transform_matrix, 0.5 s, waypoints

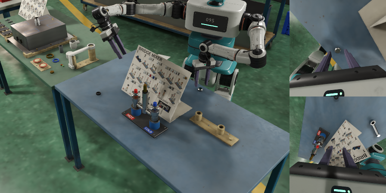R 515 -385 282, -3 48 -88, -100 -9 -1, 43. L 275 26 54, 0 0 -100, 63 -78 0, 55. Base. Camera 1857 405 1168, -72 -35 -61, -43 90 0
right matrix: 0.083 -0.996 -0.035 0.515 -0.872 -0.090 0.481 -0.385 -0.482 -0.010 -0.876 0.282; gripper: 0.043
left matrix: 0.777 0.630 0.003 0.275 0.630 -0.777 -0.001 0.026 0.002 0.003 -1.000 0.054; gripper: 0.055
base: 0.000 0.000 0.000

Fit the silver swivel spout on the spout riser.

right matrix: 0.527 -0.772 -0.354 0.332 -0.641 -0.636 0.430 -0.435 -0.557 0.000 -0.830 0.198
left matrix: 0.777 0.630 0.004 0.276 0.630 -0.777 0.000 0.026 0.003 0.003 -1.000 0.054
